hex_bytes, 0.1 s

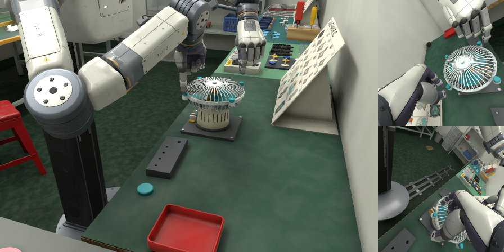R -11 297 789, 0 100 0, 2 0 100, 51, tips 16 1 124, 15 90 124, 7 43 74, -10 41 66, -22 39 59. L 161 293 896, 0 100 0, -4 0 100, 0, tips 15 -37 125, 16 -56 126, 6 -43 75, -10 -40 66, -21 -39 60. Base. Camera 459, 0 48 88, 100 0 0

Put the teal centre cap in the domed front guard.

82773E82D7F28008C49FC8018407AB8017C17A68008008008008008008008008007D09037DA8017FE7C2FFF800800800800800800800800800800800800800800800800800800
